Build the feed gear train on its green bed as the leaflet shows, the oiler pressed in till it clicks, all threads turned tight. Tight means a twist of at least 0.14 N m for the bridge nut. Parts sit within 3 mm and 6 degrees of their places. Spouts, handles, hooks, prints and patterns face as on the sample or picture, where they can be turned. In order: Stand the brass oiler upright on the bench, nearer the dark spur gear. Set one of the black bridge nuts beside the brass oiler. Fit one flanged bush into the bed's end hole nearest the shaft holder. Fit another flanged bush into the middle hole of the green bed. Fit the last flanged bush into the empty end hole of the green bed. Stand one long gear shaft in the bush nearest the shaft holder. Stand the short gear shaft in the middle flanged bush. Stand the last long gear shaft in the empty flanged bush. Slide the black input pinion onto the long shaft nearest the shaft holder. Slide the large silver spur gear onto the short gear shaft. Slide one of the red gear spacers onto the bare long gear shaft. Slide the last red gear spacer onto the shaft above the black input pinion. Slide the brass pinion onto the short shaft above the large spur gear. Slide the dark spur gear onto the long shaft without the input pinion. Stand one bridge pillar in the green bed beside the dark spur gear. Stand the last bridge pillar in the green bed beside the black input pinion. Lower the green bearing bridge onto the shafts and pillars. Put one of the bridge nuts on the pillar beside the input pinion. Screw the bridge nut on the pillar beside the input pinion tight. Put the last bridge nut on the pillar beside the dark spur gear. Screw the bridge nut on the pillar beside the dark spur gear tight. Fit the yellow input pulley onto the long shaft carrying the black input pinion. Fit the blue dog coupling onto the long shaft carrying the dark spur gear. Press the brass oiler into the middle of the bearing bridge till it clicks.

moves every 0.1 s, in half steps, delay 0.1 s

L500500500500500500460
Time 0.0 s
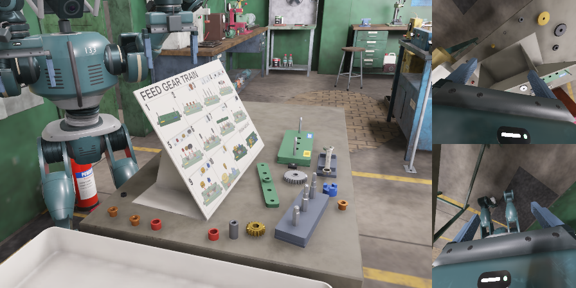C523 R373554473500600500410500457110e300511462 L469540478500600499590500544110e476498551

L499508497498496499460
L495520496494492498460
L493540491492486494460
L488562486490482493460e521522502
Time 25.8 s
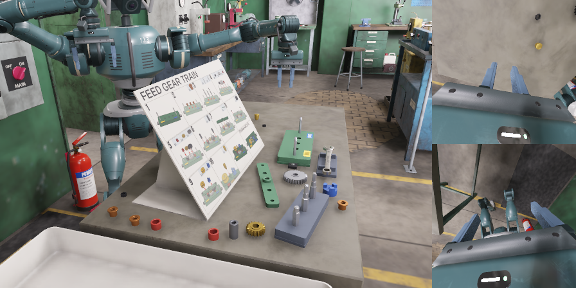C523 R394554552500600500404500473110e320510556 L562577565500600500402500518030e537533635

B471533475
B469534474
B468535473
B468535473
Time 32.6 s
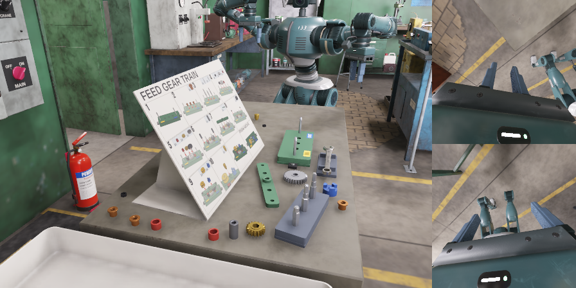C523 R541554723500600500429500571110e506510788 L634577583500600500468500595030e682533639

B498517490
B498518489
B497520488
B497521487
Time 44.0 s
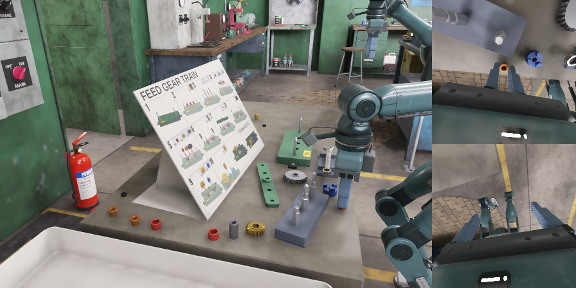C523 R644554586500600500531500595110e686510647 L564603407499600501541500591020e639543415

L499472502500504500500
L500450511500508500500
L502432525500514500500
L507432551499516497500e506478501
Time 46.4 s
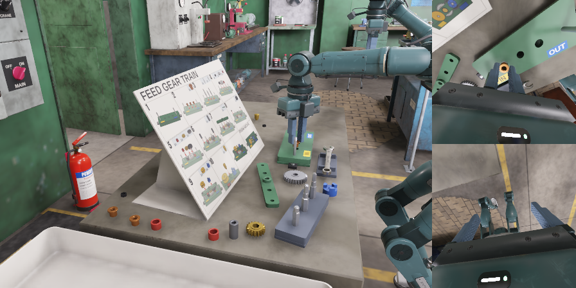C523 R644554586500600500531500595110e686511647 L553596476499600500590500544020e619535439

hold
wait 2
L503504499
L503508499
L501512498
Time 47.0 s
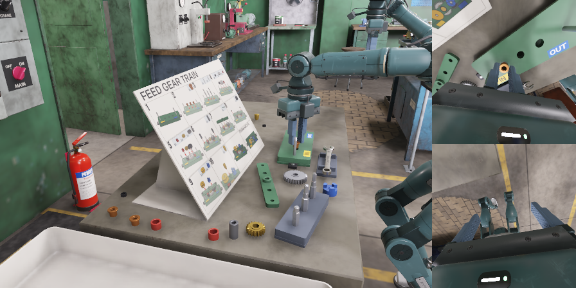C523 R644554586500600500531500595110e686511647 L554597475500600500590500544020e619535438

L500512500
L500512500
L500514500
L500520500501500498500
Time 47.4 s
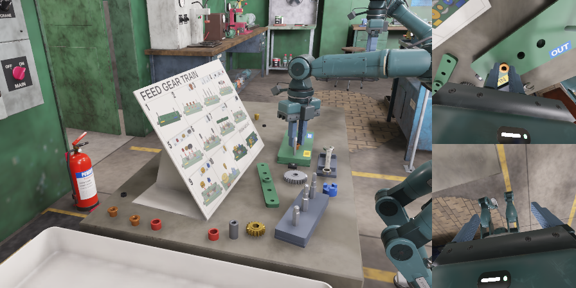C523 R644554586500600500531500595110e686511647 L554598476499600500590501544020e619536438

L501520498
L501524498
L501526498
L501528498
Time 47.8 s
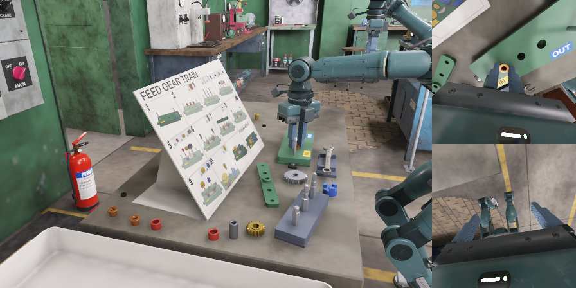C523 R644554586500600500531500595110e686511647 L554600476499600501590500544020e619537438

L501528498
L501528498
L501532498
L496504498500500500500
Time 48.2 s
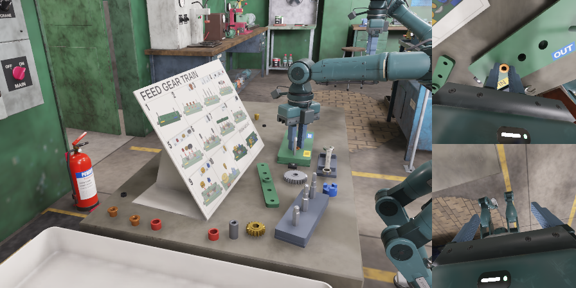C523 R644554586500600500531500595110e686510647 L554600476499600501590500544020e618537438

L498504499
hold
hold
hold
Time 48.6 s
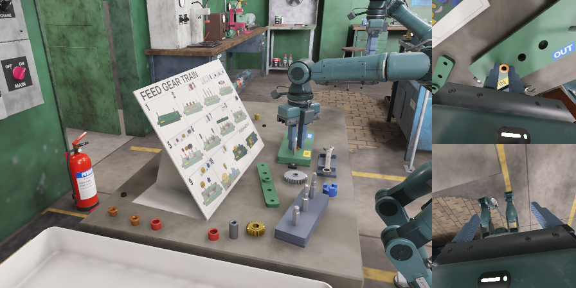C523 R644554586500600500531500595110e686511647 L554600476499600501590500544020e619537438

hold
L498504499500500500510
L499502497498500499509
L500498500
L502488501500500500500
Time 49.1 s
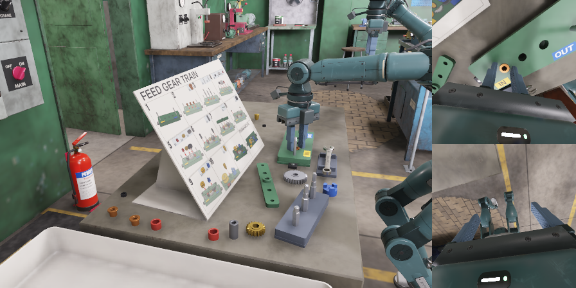C523 R644554586500600500531500595110e686511647 L554600475500600500590500544029e618537438

L505476498
L522458490
L540444482
L555436469
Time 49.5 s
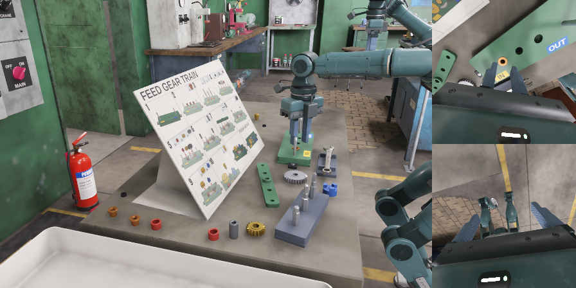C523 R644554586500600500531500595110e686511647 L558592473499600500590500544029e622535434

L558436455
L541438439
L517442429
L500456435
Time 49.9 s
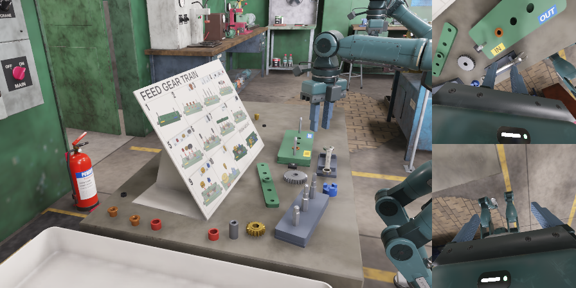C523 R644554586500600500531500595110e686511647 L566579462499600501590501544029e631533424

L493472445
L493494465
L495508481
hold
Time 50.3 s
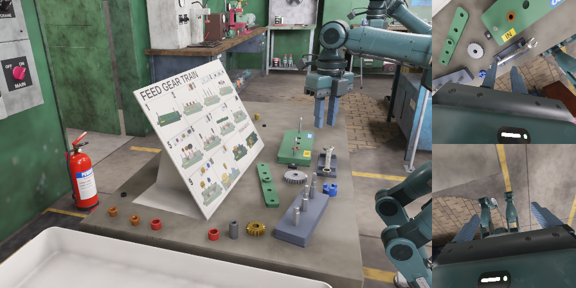C523 R644554586500600500531500595110e686511647 L565577453500600501590500544029e633534422

hold
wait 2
B500501500
B500503499
B500506498
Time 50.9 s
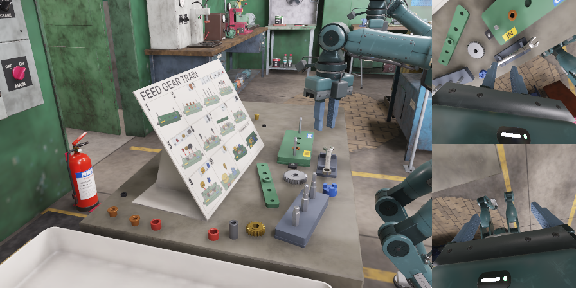C523 R644554586500600500531500595110e686511646 L565577453500600500590500544029e633534422

B500508497
B501510497
B501513496
B501515495
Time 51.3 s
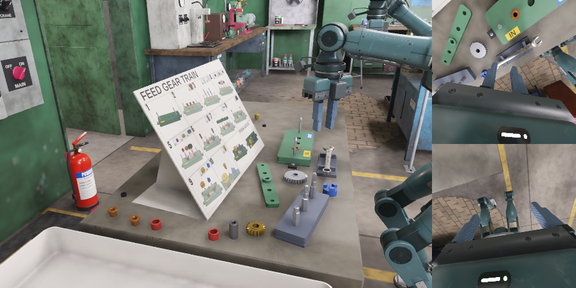C523 R643554583500600500532500595110e686511644 L564577451500600500590500543029e631534420

B501517495
B501519494
B501522493
B501524492
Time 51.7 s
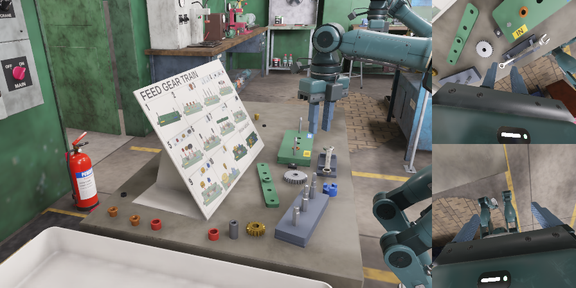C523 R641554577500600500533500594110e685511636 L559577447500600500591500541029e625534413

B501525492
B501527492
B501529491
B501530490
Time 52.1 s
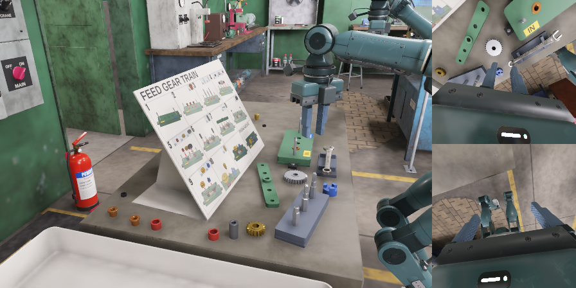C523 R639554569500600500536500593110e683511626 L554577440500600500592500539029e618534404

B502532490
B502534490
B502535489
B502536488
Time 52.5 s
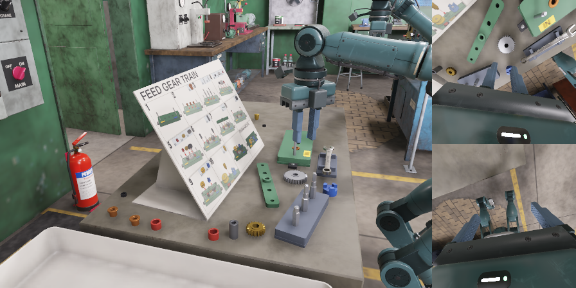C523 R635554558500600500538500592110e681511614 L546577432500600500593500536029e610534394

B502537488
B502538488
B502539488
B502540487
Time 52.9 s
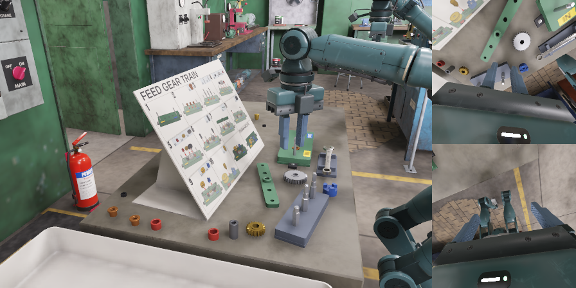C523 R630554546500600500542500591110e678511600 L537577423500600500594500533029e599534383

B502541487
B502541487
B502542487
B502542487
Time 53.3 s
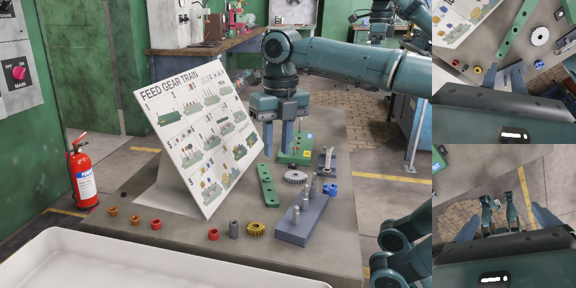C523 R625554534500600500545500589110e676511588 L528577415500600500595500530029e590534374

B502542487
B502541487
B502541487
B502541487
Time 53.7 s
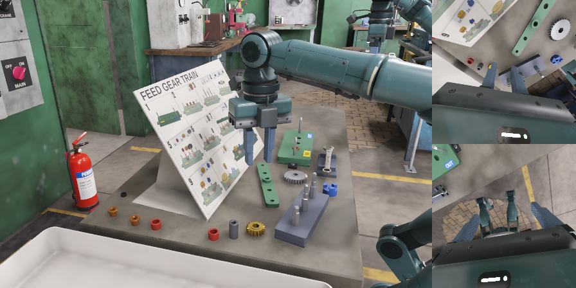C523 R619554521500600500548500588110e672511573 L517577405500600500596500526029e578534362

B503541487
B503540487
B502539487
B501539488
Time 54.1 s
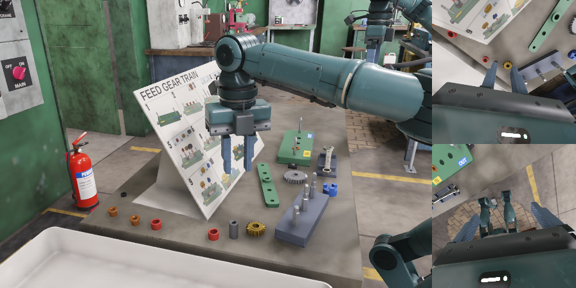C523 R612554507500600500552500586110e666511555 L505577396500600500598500522029e562534349

B502538488
B502537489
B502535489
B502534489
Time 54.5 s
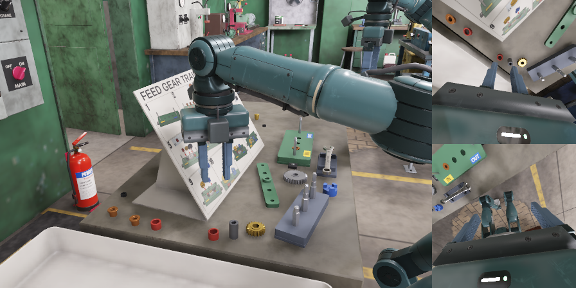C523 R605554496500600500555500584110e661511542 L495577388500600500598500519029e551534340

B502532489
B501531490
B501529491
B501528492
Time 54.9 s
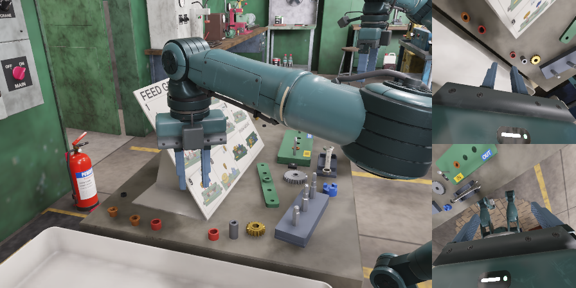C523 R600554487500600500557500582110e657511531 L486577382500600500599500516029e540534332

B501526492
B501524492
B501522493
B501520494
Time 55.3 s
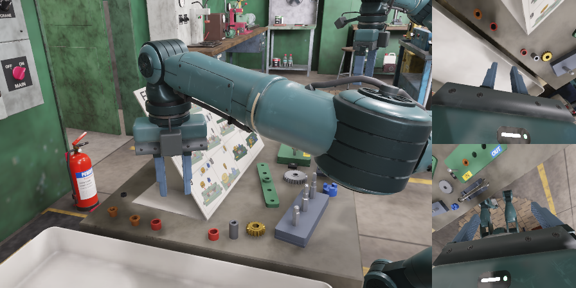C523 R596554480500600500559500581110e654511525 L480577378500600500599500514029e534534328

B501517495
B501515495
B501513496
B501511496
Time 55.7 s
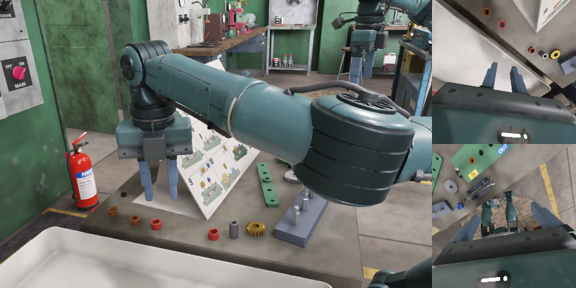C523 R592554474500600500560500580110e651511518 L474577375500600500599500512029e527534323

B500509497
B500507498
hold
hold
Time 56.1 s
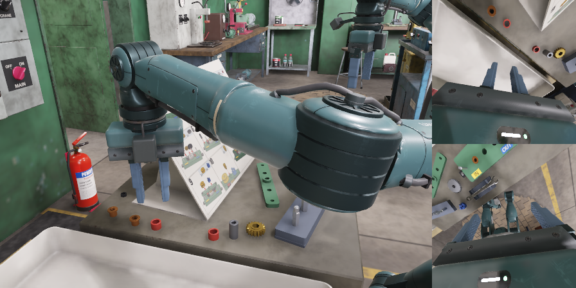C523 R590554472500600500561500579110e650511515 L472577373500600500599500511029e525534321

hold
hold
hold
R508506506 L487506505500498500500
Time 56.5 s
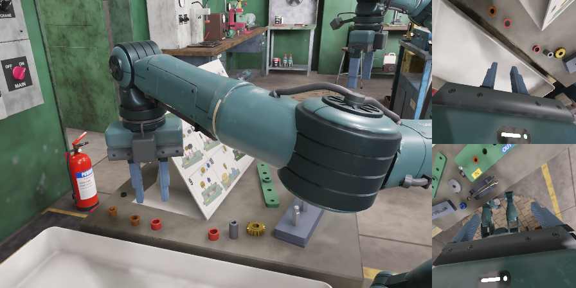C523 R590554472500600500561500579110e650511515 L472577373500600500599500511029e525534321

R520514515 L473514512500496500500
R537526526 L452528525500496500500
R550536536 L436540538500494500500
R561544545 L437550556500492500500
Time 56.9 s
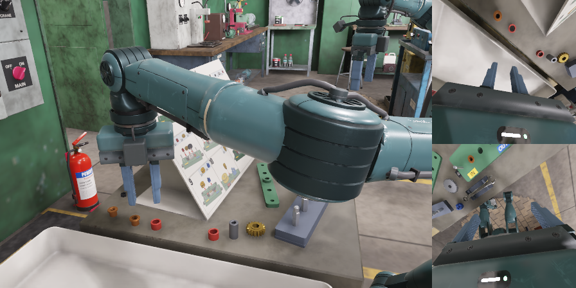C523 R596558476500600500561500579110e658516519 L464581377500600501599500514029e520534331

R568550550e587550520 L450552572499492502500
R571554552e593554511 L472550577499492502500
R568554549 L492544570501492503500
R556550541 L501538548502494501500
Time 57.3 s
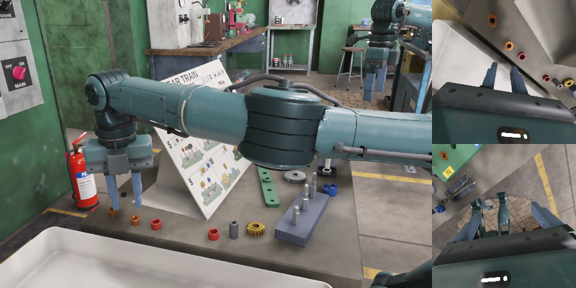C523 R610568486500600500561500579110e677528522 L456592391500600500598500520029e516537348

R543544531 L500530526500494500500
R525534517 L500522511
R512522507 L501514503
R503510503 L500508500
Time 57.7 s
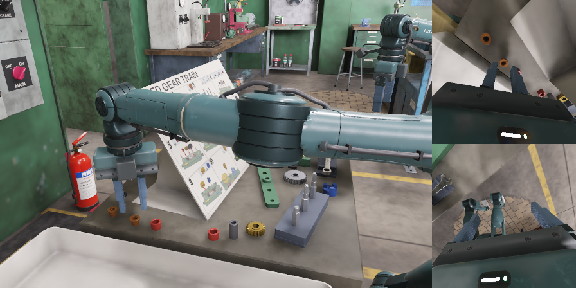C523 R618576491500600500561500579110e685534521 L456597396500600500597500523029e515539351

L498506499
hold
L500500500
hold
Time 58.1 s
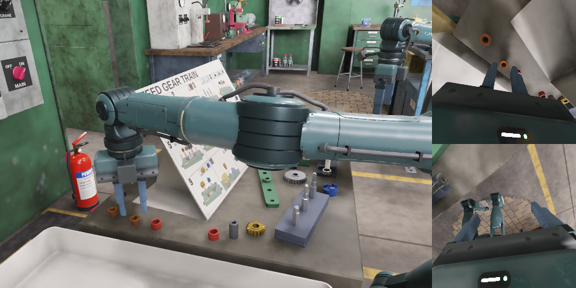C523 R618578492500600500561500579110e686535521 L456598396500600500597500523029e515539351

hold
L500508500
L498516499
L498520499
L500516500502500501500
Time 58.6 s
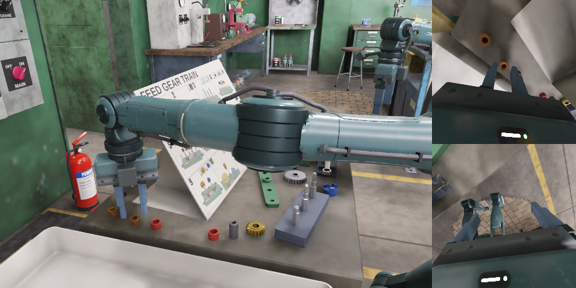C523 R618578492500600500561500579110e686535521 L456601396500600500597500523029e515540351

L500510500
L501506498
L500504500
hold
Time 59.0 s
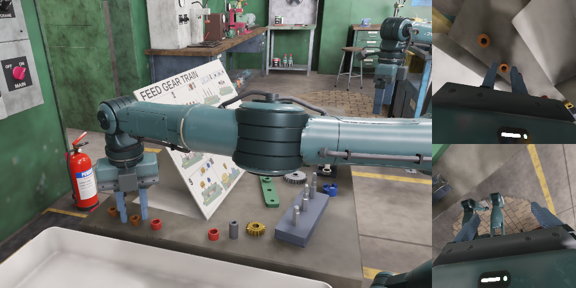C523 R618578492500600500561500579110e686535521 L456603396500600501597500523029e515541350

hold
hold
L500500500500500500471
hold
hold
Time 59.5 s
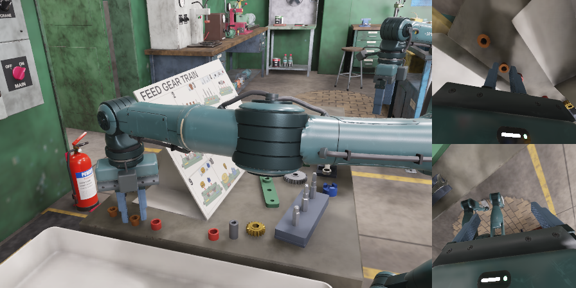C523 R618578492500600500561500579110e686535521 L456603396500600501597500523021e515541350

hold
L500492500
L500478500
L497454497500502500500
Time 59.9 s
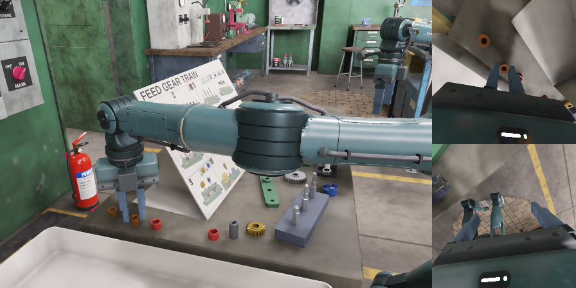C523 R618578492500600500561500579110e686535521 L456602396500600501597500523020e515541350

L493430491
L483424480500504500500
L470438463500504500500
L469462450500506500500
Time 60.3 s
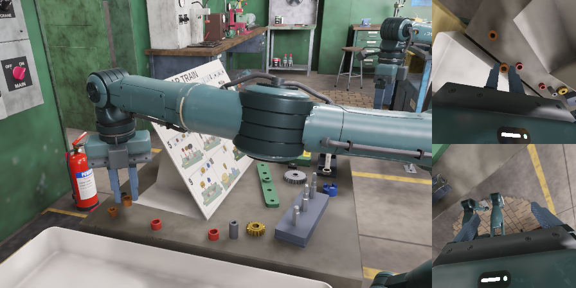C523 R618578492500600500561500579110e686535521 L452587392500600501598500520020e515536351

L484482441498506499500
L513492438497506501500
L551496441500506500500e525486395
L580496445500506500500e537494377
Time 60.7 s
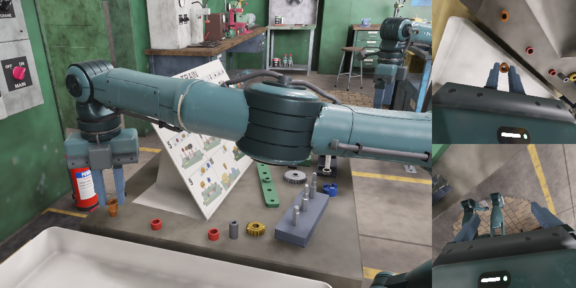C523 R618578492500600500561500579110e686535521 L452584381499600500599501516020e516535345

L596496452501506498500e544508382
L603496457501506498500e548518392
L606496460501508498500
L609496473499508497500
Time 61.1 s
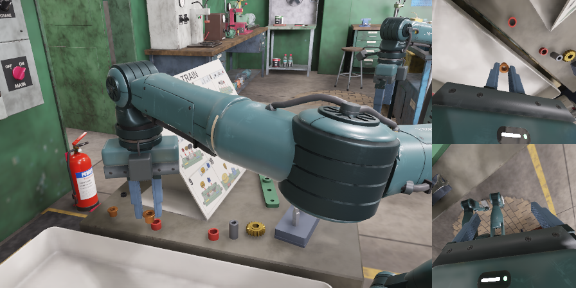C523 R618578492500600500561500579110e686535521 L475584370499600501599501511020e527537316

L607494498499508497500
L600494530499508497500
L587494561501508498500
L572496585501508498500
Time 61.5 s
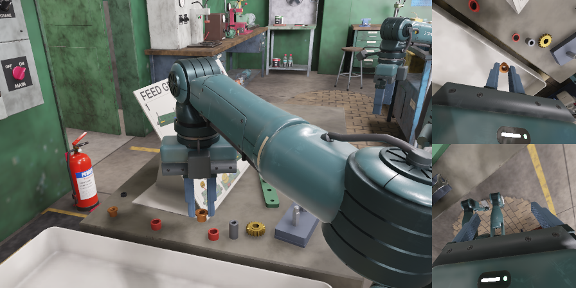C523 R618578492500600500561500579110e686535521 L496582374499600501600501505020e532540309

L561496597498508499500e467466551
L555496601500508500500e466456564
L553496601501508498500
L554496599501508498500
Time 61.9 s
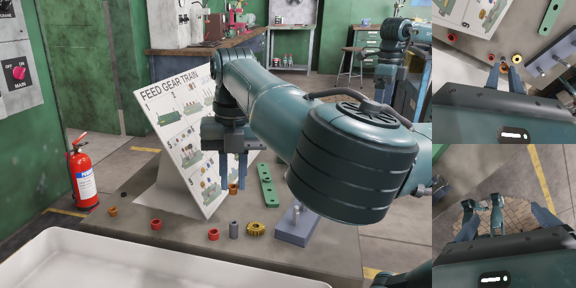C523 R618578492500600500561500579110e686535521 L508582395500600500600500499020e525532322

R500500500 L551496600500510500500
L551498600502510501500
L553496601503508499500
L553496601501508498500e487470597
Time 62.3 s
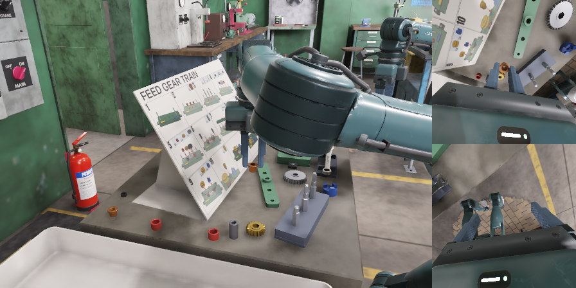C523 R618578492500600500561500579110e686535521 L519581416500600500600500492020e519526341

L553496601500510500500e494472602
L551496600502510501500e500478602
L551496600502508501500e507484601
L552496598500508500500e515486604
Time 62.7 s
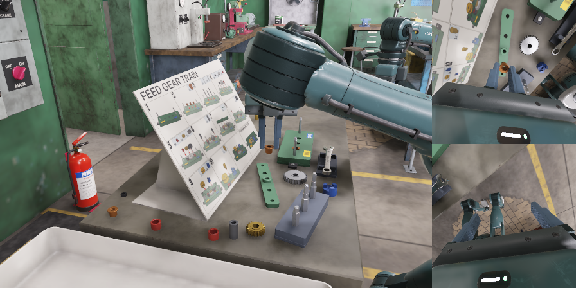C523 R618578492500600500561500579110e686535521 L529580435500600500599500486020e519522358

L554498599500508500500
L553496601503508499500
L553496601503506499500
L551496600502506501500
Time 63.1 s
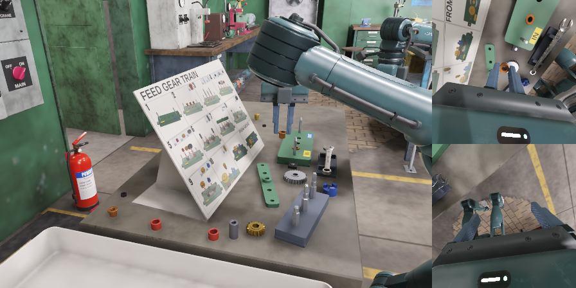C523 R618578492500600500561500579110e686535521 L542579458500600500598500480020e525521385

L552498598500506500500
L551506595502506501500
L547526589502506501500
L538544575502506501500
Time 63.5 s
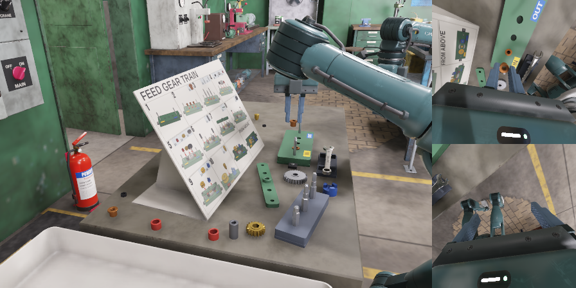C523 R618578492500600500561500579110e686535521 L551580476500600500597500477020e533522401

L525560550500506500500
L512560527500506500500
L503548512502504501500
L500530504
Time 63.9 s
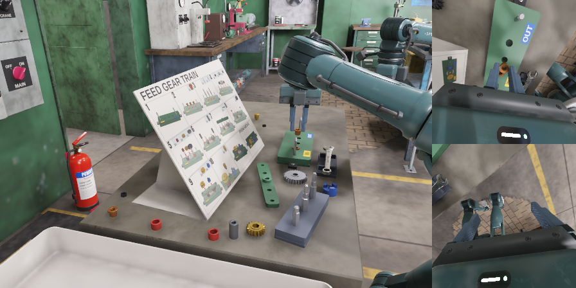C523 R618578492500600500561500579110e686535521 L556592486500600500596500472020e540531413

L500518500500502500500e500502500
L499512497500502500500
L500506500
L498504499
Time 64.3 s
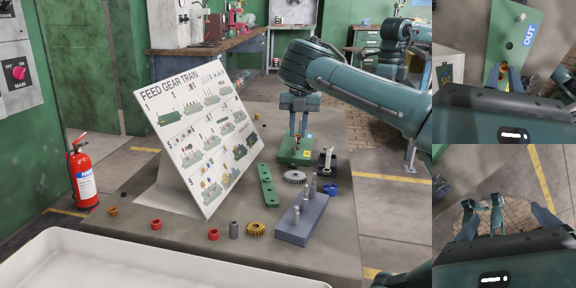C523 R618578492500600500561500579110e686535521 L556595486500600501596500471020e540532413

L500502500
hold
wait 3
L501504498
L501508498
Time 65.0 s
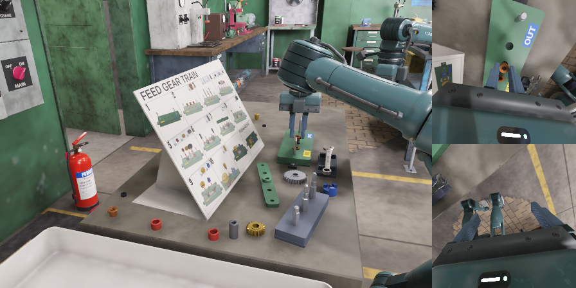C523 R618578492500600500561500579110e686535521 L556596486500600500596500472020e540532413

L501510498
L500510500
L500512500
L500514500
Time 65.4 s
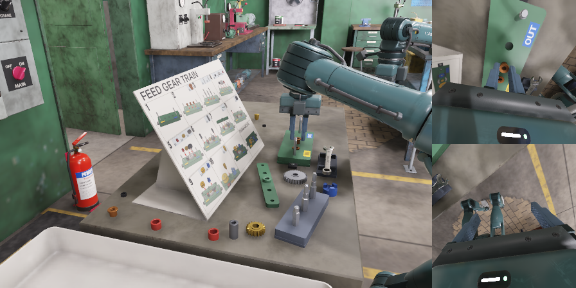C523 R618578492500600500561500579110e686535521 L557598486500600501596500472020e540533413

L500516500
L500520500
L500522500
L500524500
